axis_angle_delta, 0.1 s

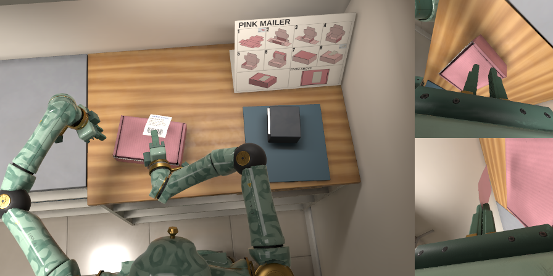R 542 53 1033, 94 12 -32, -33 8 -94, 0. L 562 232 1026, -6 -29 -95, 92 37 -17, 20. Base. Camera 100 -75 2306, 31 -3 -95, -9 -100 1

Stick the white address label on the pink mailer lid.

right position: 0.1 1.0 0.0; rotation: 0.23 0.00 0.97 2.2; gripper: 0.0
left position: 0.0 -0.1 0.0
base: 0.0 0.0 0.0
